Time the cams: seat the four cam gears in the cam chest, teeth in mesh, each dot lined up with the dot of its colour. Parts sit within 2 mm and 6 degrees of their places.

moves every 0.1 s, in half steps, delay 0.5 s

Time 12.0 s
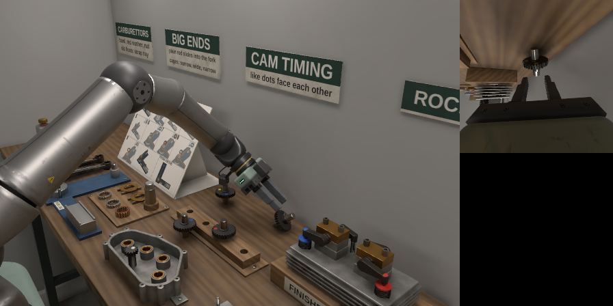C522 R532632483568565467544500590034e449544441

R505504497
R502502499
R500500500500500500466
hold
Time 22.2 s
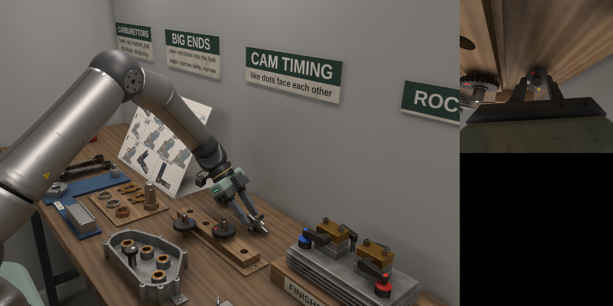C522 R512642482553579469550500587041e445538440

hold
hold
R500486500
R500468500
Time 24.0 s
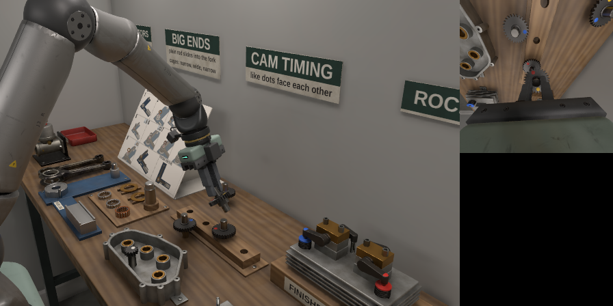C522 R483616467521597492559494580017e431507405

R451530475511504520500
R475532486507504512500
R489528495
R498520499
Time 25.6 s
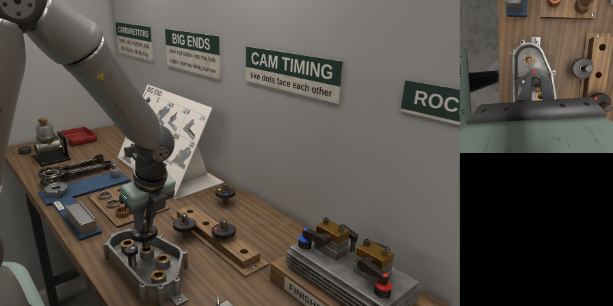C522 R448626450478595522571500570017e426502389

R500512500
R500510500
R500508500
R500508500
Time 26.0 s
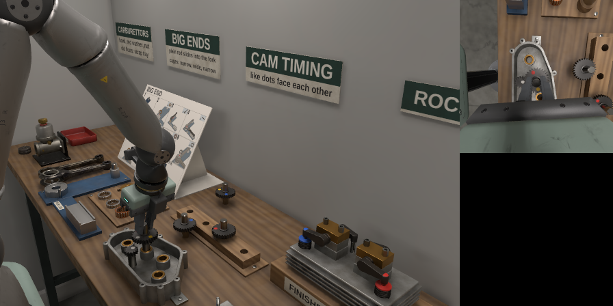C522 R448628450478595522570500571017e428502389

R500508500
R500508500
hold
hold
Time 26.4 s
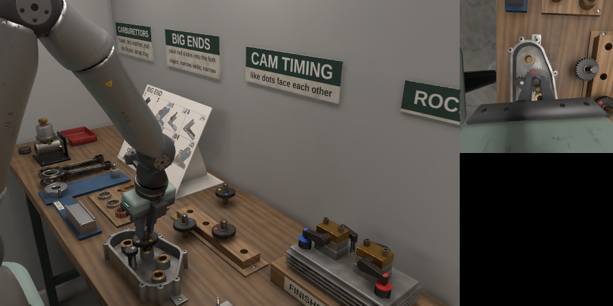C522 R448631450478595522570500571017e431503390

R500502500500500500524
hold
hold
hold
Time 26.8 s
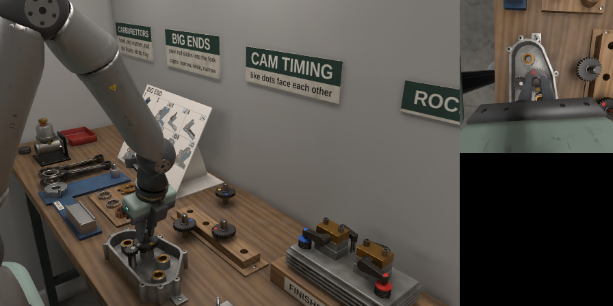C522 R448633450478595522570500571017e433504391

hold
hold
R500494500
R500488500
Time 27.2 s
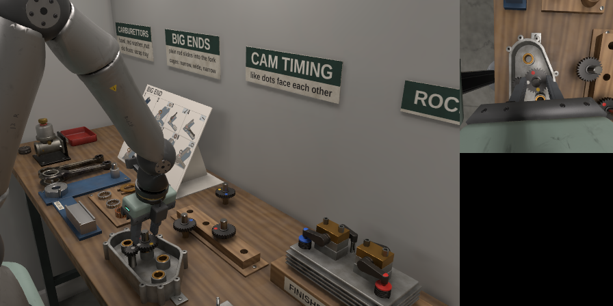C522 R448633450478595522570500571041e433504391

R499476502500502500500
R503468505498506499500
R511470518493518502500
R523478534490532505500
R537488555486552506500
R548496569479568506500
R551500578477574508500
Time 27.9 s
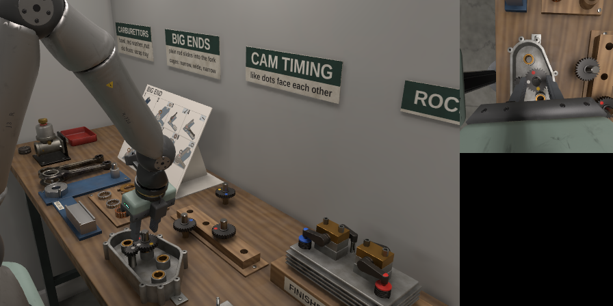C522 R448629450478595522571500571041e428503390

R553502579479578506500
R555502580482580505500
R555500580482580503500
R553500579483580501500
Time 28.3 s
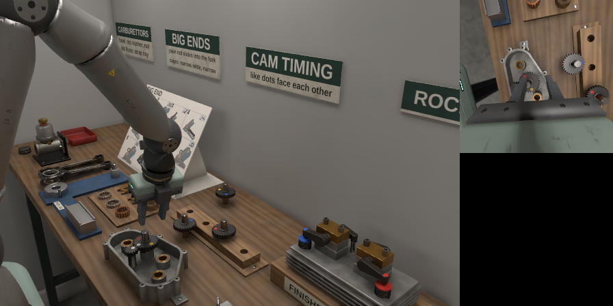C522 R453625457480596520586507551041e429503394

R553502581483582501500
R553504579485582500500
R553504579486580498500
R553504579489580496500
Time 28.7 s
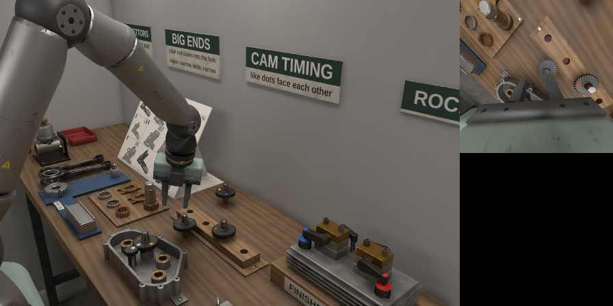C522 R467625477486598513598516485041e435512413

R553508579490580497500
R550508574491576495500
R546508568492570493500
R534508552495552494500
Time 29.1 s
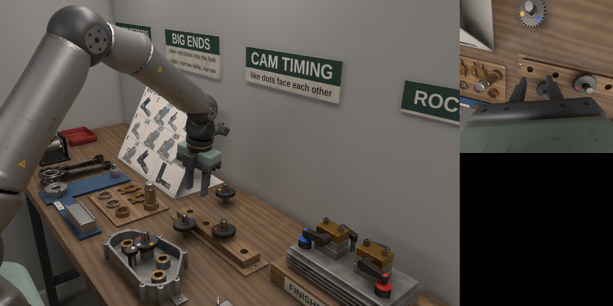C522 R478626495492599507570511429041e436523430

R524506532499534496500
R512504514501516498500
R504504507500504500500
hold
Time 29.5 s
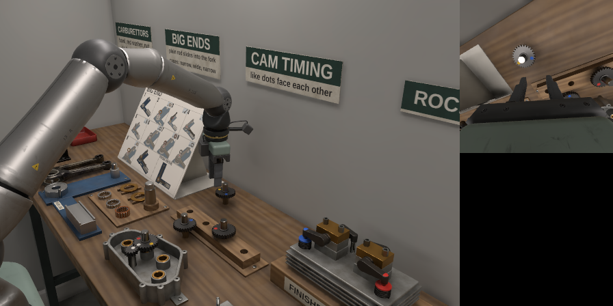C522 R490627512498600501518502402041e438541446

hold
hold
R500510500
R500520500
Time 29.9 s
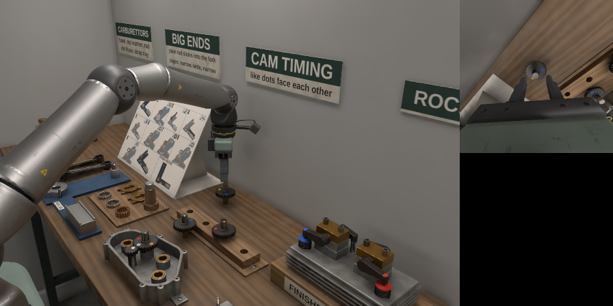C522 R494628518500600500496500400041e440548450

R500534500
R502540501
R502532501
R500518500
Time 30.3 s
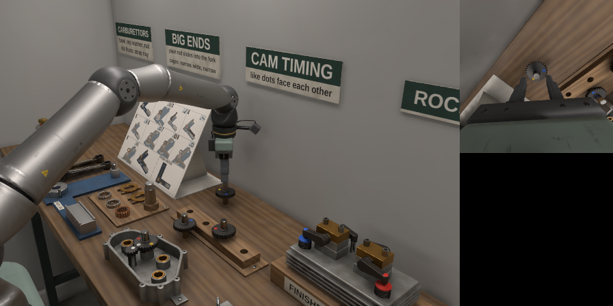C522 R494629518500600500496500400041e440548450

hold
hold
R500500500500500500460
hold
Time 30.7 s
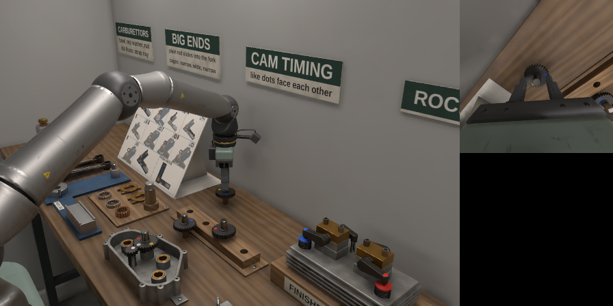C522 R494637518500600500496500400041e441551451

hold
hold
hold
hold
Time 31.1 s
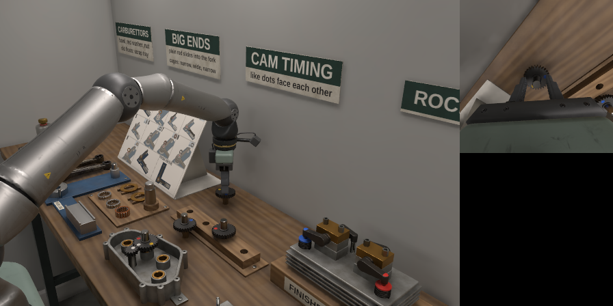C522 R494638518500600500496500400041e441551451

R500486500
R499468498
R496436493501502498500
R491414481
R477418451500504500500
R467438423499506502500
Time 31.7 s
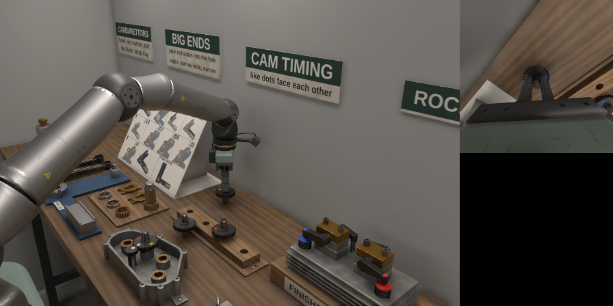C522 R494637518500600500496500400017e441551451

R457464401500506500500
R452486391500506500500
R447496385499506502500
R449498386498506501500
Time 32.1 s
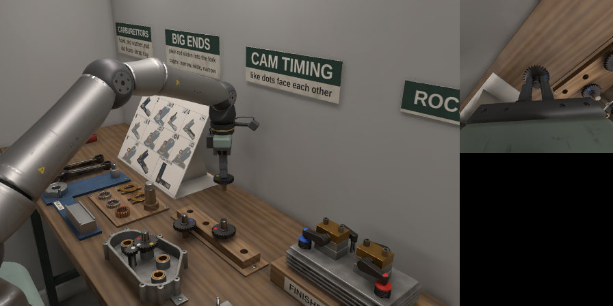C522 R492622513500600500494500400017e436538445

R449498386498506499500
R449498386500506500500
R449500386499506502500
R449504388498506501500
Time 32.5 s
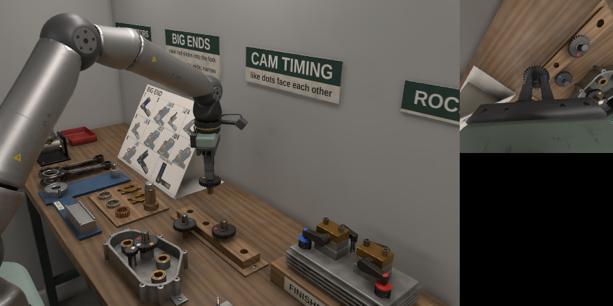C522 R481617489500600501490501401017e426518429

R451514393498506499500
R457524403500506500500
R468530427
R481532454498502501500
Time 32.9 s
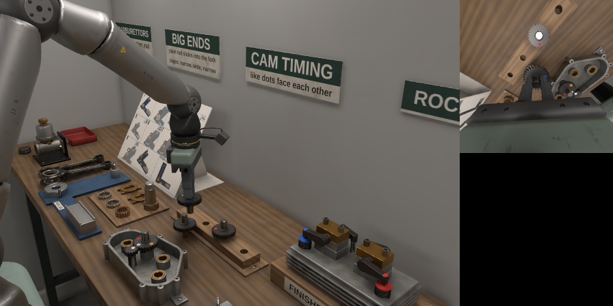C522 R471617467500600501486501401017e419508417

R491526476
R498518493
R498510499
R500504500
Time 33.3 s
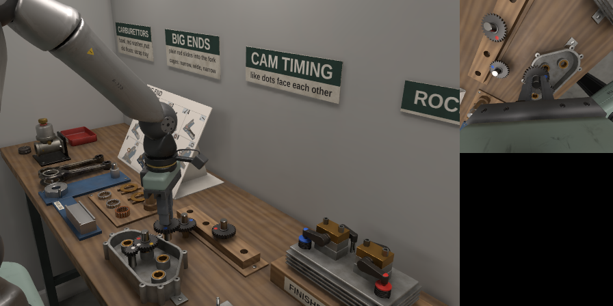C522 R461622443501600501481501402017e412500400

R500500500
hold
hold
hold
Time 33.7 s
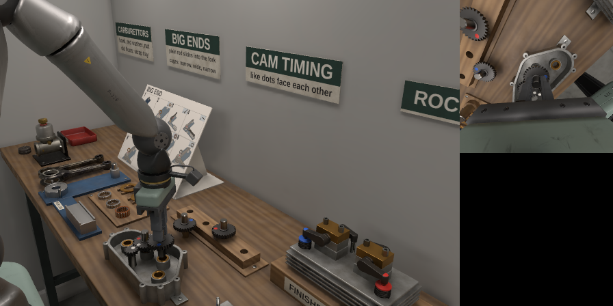C522 R459627440500600500481500402017e413501401

hold
R502502501
R502508501
R502510501
R500510500
R500510500
R500508500
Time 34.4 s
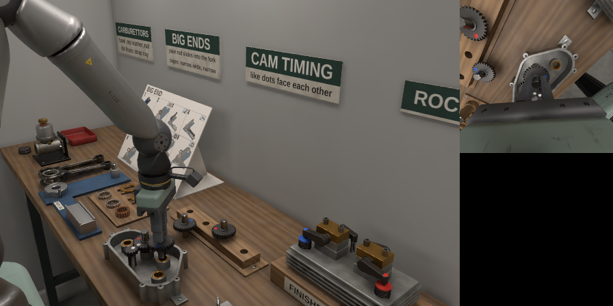C522 R459628440500600500481500402017e413501402

R500508500
R498510499
R500510500
R500508500
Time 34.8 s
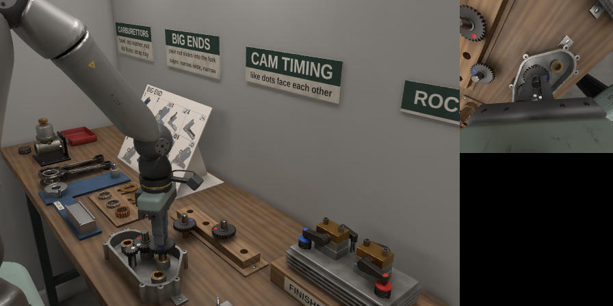C522 R460630440500600500481500402017e415502404

hold
hold
R500500500502500501524
hold
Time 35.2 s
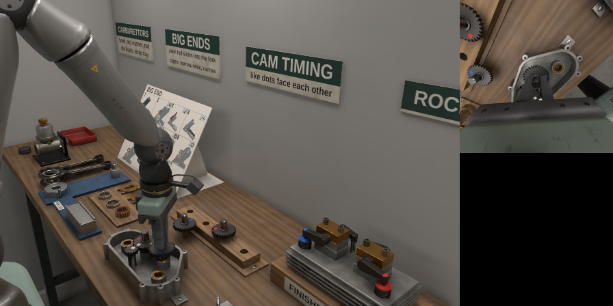C522 R460633440500600500481500402017e416503406

hold
hold
hold
hold
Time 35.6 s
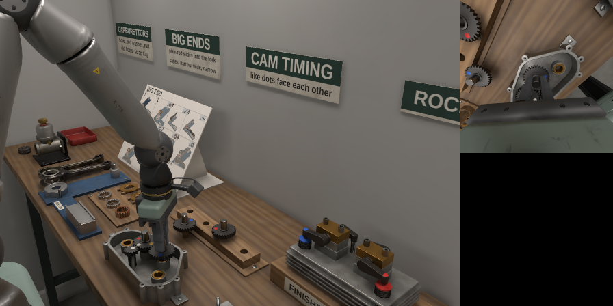C522 R460634440500600500481500402017e417503406

R500496500
R500488500
R500476500
R501466504498502499500
R506468523
R511478545500502500500
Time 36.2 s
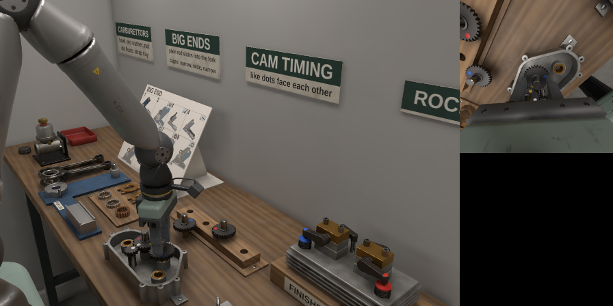C522 R460634440500600500481500402041e416503406

R521492575
R526502600
R528508607500502500500
R526508600
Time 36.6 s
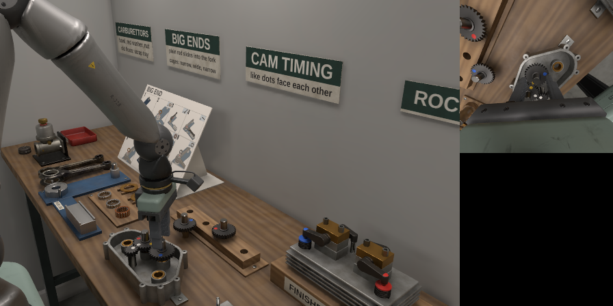C522 R460628441500600500480500402041e414501403

R521508575
R514508548
R508506523
R501504509
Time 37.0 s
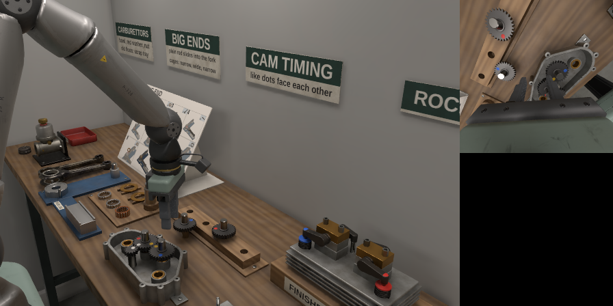C522 R465626460500600500479500402041e418507415

hold
hold
hold
R501510498
